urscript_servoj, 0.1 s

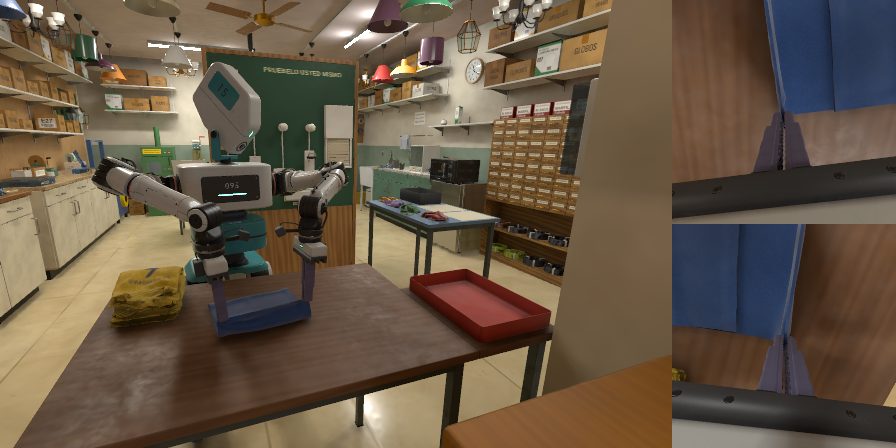R joints 108 20 -122 71 -61 70 -48, 561 -134 877, -1 7 -100, 100 -2 -1, 4. L joints 102 17 -112 67 111 -75 -46, 566 100 877, 0 -7 -100, -100 2 0, 4. Torso joints 314. Base. Camera 1370 -261 1306, -85 48 -24, 49 87 0
servoj([1.8784, 0.3521, -2.1344, 1.2358, -1.0666, 1.2176, -0.8383]) # right
rq_move(246) # right
servoj([1.7767, 0.2953, -1.9599, 1.1610, 1.9395, -1.3128, -0.8085]) # left
rq_move(247) # left
set_torso([0.314])
set_base([0.000, 0.000, 0.0000])

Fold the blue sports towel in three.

servoj([1.9459, 0.4024, -2.1444, 1.3863, -1.0970, 1.1847, -0.7512]) # right
rq_move(243) # right
servoj([1.8256, 0.3564, -1.9566, 1.3079, 1.9199, -1.2965, -0.7358]) # left
rq_move(243) # left
set_base([0.000, 0.000, -0.0003])
